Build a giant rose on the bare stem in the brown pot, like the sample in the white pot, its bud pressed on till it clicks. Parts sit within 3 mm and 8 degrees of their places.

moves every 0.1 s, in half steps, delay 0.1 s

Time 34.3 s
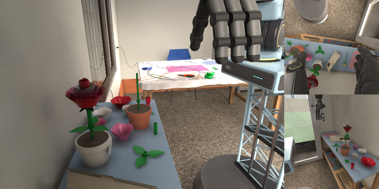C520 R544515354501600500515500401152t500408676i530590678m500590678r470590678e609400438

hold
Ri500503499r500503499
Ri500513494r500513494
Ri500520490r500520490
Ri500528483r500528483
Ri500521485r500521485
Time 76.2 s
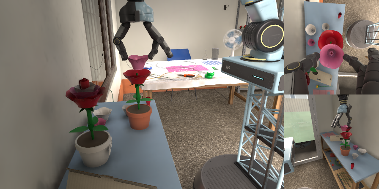C520 R500527423499599514600500507072t500451676i530613666m500546678r470613667e589403464

R500500508
R497500515t500503500
R495502525
R494504532
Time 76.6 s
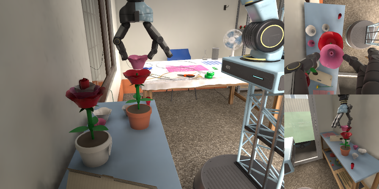C520 R500527425499599514600500507072t500451676i530613666m500546678r470613667e589403465

R492506534
R494506532
R496508521
R498510511
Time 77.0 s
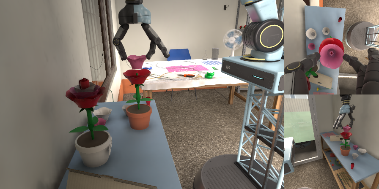C520 R498529432499599514600500507071t500452676i530613666m500546678r470613667e589403467

R498514502
R500518500
R500518500t500503500m500496500
R500518500
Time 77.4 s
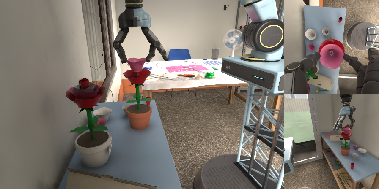C520 R498532432499599514600500507071t500452676i530613666m500546678r470613667e588403467

R500518500
R500520500t500502500r500501499
R500520500i500501499m500497500r500502499
R500520502t500501500m500498500
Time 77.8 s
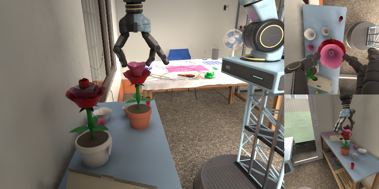C520 R498536432499599514600500507070t500452676i530613666m500546678r470613666e586404467

R500518502m500499500r500499500
R500516500t500499500i500500501m500501500r500498501
R500510498
R500506500t500498500m500501500
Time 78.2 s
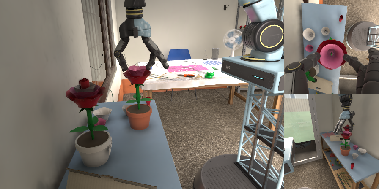C520 R498540432499599514600500507071t500452676i530615665m500546678r470613666e583405467

Rm500501500
Rt500496500m500503500
Rt500494500i500503497m500506500r500504497
Rt500495500i500506495m500505500r500507494
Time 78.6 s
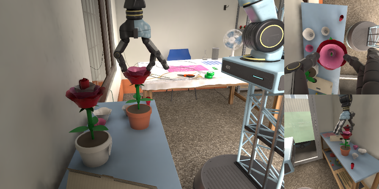C520 R498540432499599514600500507076t500449676i530614666m500549678r470613666e583405467

Ri500509493m500503500r500509493
Ri500508494r500507494
Ri500505496r500505496
R500496500498500500500i500502498
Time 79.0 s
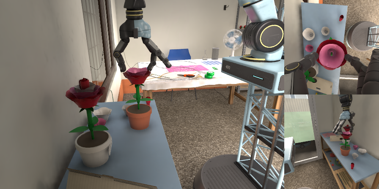C520 R498540432499599514600500507083t500446676i530623659m500552678r470622659e583405467

R501478504494500499500
R503462516487500498500t500502500i500502498m500498500r500501499
R507470546482500499500t500505500m500495500e541482523
R510490573477500498500i500503497
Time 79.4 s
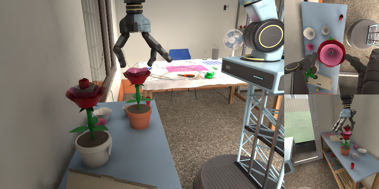C520 R499535436500600506600500507080t500447676i530622659m500551678r470624657e589403470

R509506568481500498500t500505500m500495500
R503514546485500499500t500505500m500495500
R497518527490500500500t500501500m500498500
R499518525492500500500t500505499i500501499m500493499r500497503
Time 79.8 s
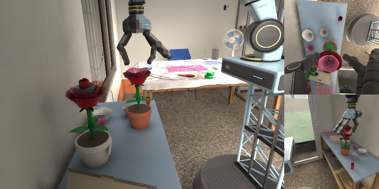C520 R499537446500600495600500507070t500452676i530621660m500545678r470625657e592402475

R499518527492500500500t500502500i500504497m500498500r500500501
R499520527492500500500t500503500i500503497m500496500e489508539
R495526527494500499500t500501500i500504496m500501500r500501499e481516559
R486552535496500499500i500502498m500501500e457530575
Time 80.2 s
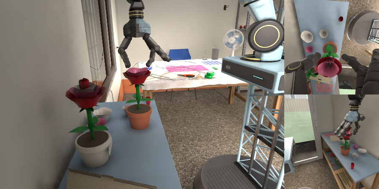C520 R499541452501599489600500507064t500455676i530623658m500542678r470624658e589404484

R477578537e438546581
R469594528r500502498e425558578
R463594517e422562560
R461594508
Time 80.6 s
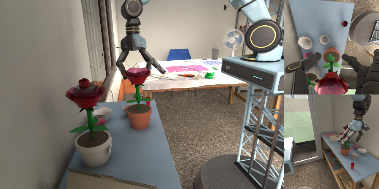C520 R494557458502599488600499507065t500455676i530625657m500543678r470623659e578412497

R462596503e422564529
R467596500e428566528
R474592503r500503497e436560516
R486574501
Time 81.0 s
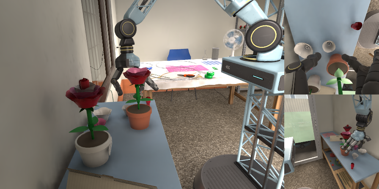C520 R486577458502599488600499507065t500455676i530625657m500543678r470623659e561426505

R494548499
R500522500
hold
hold
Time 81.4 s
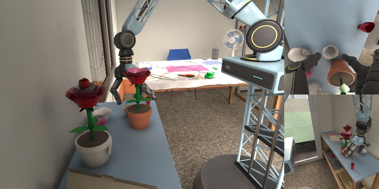C520 R485586458501599488600499507065t500455676i530625657m500543678r470622659e554433505

hold
hold
R496514499
R493528497t500501500m500499500r500502498
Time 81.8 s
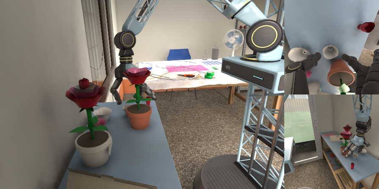C520 R485587458501599488600500507065t500455676i530625657m500543678r470622659e554433505

R496534499t500505500m500495500
R500528500t500508500m500492500
R500514500t500505500m500495500r500503497
R500504500t500505500m500496500
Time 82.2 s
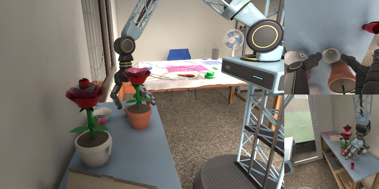C520 R484592458501599488600500507055t500459676i530625657m500538678r470621660e551436505

Rt500500501m500500501
Rt500502500i500497503m500496500r500502498
Ri500494505r500500499
Rt500503499i500493506m500495499r500499501
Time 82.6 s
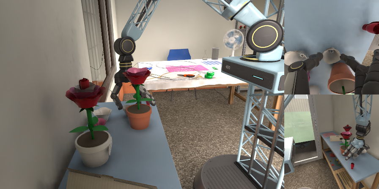C520 R484592458501599488600500507053t500460676i530624658m500536678r470620661e550437505

R500496500t500503499
R503476504i500495504r500501499
R503450507
R505418507i500497502
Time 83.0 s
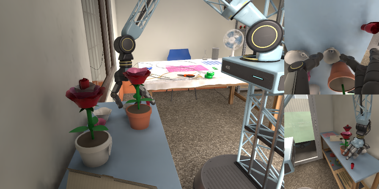C520 R485589459501599488600500507051t500461676i530616664m500536678r470618663e551435505

R507398503i500498501r500498501e557456524
R506388497i500498501r500497502e561456521
R505386493r500496503
R504386489
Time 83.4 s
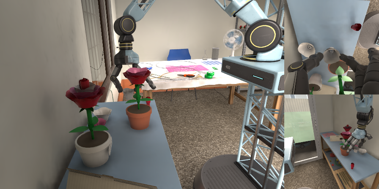C520 R486568459501599488600500507051t500462675i530613666m500535678r470616664e563426508

R504386489
R504388491
R506388487
R508388478
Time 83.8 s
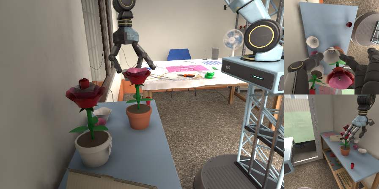C520 R487544457501599488600500507050t500462675i530613666m500535678r470614666e576416505

R514394469
R523410449
R533434426
R539472409
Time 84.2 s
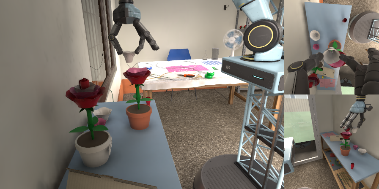C520 R490524449501599488600500507050t500462675i530613666m500535678r470614666e587408499

R539506409
R530528431
R518532458498500500500
R509522484
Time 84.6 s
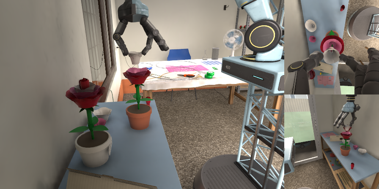C520 R498525432501599489600500507049t500462675i530613666m500534678r470614666e588406492

R503508495
Rt500503500r500499500
hold
hold
R499504504m500497500
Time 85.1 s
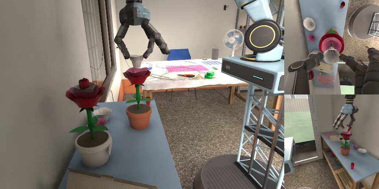C520 R498527431501599488600500507048t500463676i530613666m500534678r470613666e587406492

R499508506
R500510508
R501512506
R501516504
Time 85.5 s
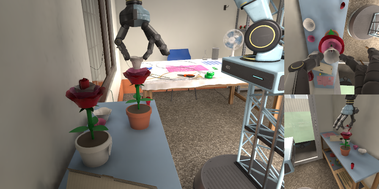C520 R498529432501599488600500507048t500463676i530613666m500534678r470613666e587406492

R500518502
R498518500
R500518500
R500520500m500496499
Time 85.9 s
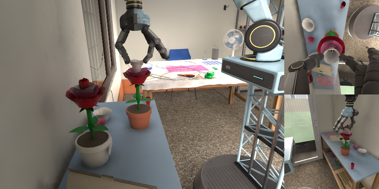C520 R498533432501599488600500507048t500463676i530613666m500534678r470613666e585407493

R500520500m500497499
R500518500t500501500m500499500
R500516500t500499500m500501500
R500510500
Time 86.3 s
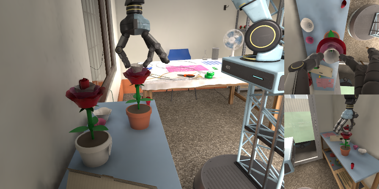C520 R498537433501599488600500507048t500463676i530613666m500534678r470613666e582409493

R500506500t500498500m500502500
Rm500502500
Rt500496500m500504500
Rt500496500
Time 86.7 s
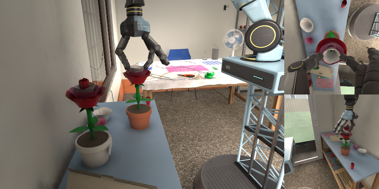C520 R498538432501599488600500507052t500461676i530613666m500536678r470613666e582409494

Rt500496500m500503500
Rt500498500m500503500
Rm500501500
R500496502
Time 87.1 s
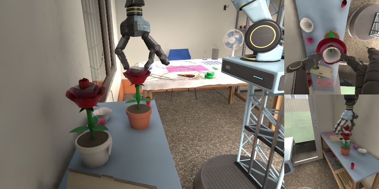C520 R498538432501599488600500507058t500458676i530613666m500539678r470613666e582409494

R502478510502506500500
R506464521506512499500t500501500i500512491m500498500r500512491
R514482552508516498500t500505500m500495500
R520514584510520498500t500508500
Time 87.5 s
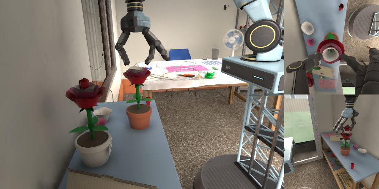C520 R500533438500600491600499500056t500459676i530622659m500538678r470622660e587406492

R522540602510524500500t500505500m500495500
R523552597510522500500t500505500m500495500
R521562590510518500500t500501500m500499500
R519568586508514498500t500504500i500499501m500495499r500498501
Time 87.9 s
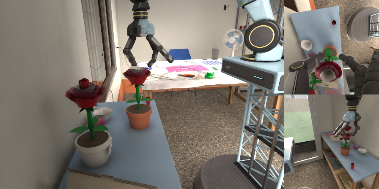C520 R504542456500600497599500486045t500465676i530625657m500532678r470624657e591405493

R517576580t500501500i500500499m500499500r500501500
R516582574m500499500
R515588568t500504499i500499500m500494499r500499501
R514592561t500501500i500503497m500499500r500501500
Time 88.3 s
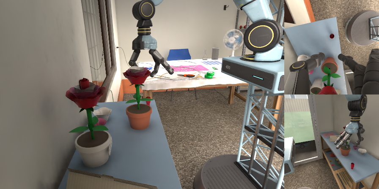C520 R507561474500600499598499481040t500467675i530620661m500530678r470624657e585410501

R514596552t500502500m500498500
R510594543t500500501m500502501
R505580527i500503497
R502558512
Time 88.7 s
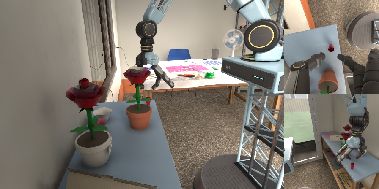C520 R510579483501600499598499481038t500468676i530620661m500529678r470625657e577416507

R501528504
R502508500i500503497
Ri500503497
hold
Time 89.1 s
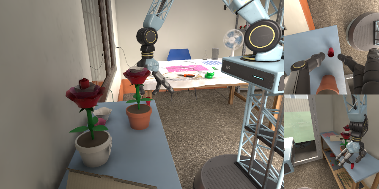C520 R510584484500600499598500481039t500468676i530616664m500529678r470625657e572420508

Ri500505496
hold
R498508498i500505496
R495522495i500505496
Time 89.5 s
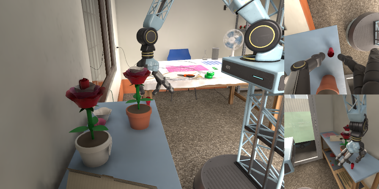C520 R510585484500600500598500481039t500468676i530620661m500529678r470625657e571420508

R495532495t500504500i500504496m500496500
R497532496t500506500m500495500
R500524500i500503497m500495500
Rt500506500m500495500
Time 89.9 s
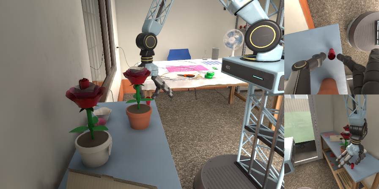C520 R509590483500600499598500481031t500471676i530621661m500526678r470625657e567423508

Rt500506500m500495500
R500500500t500504499i500503497m500495499r500498502
Rt500504499i500499500m500494498r500494505
Rt500505498i500497502m500492497r500493506
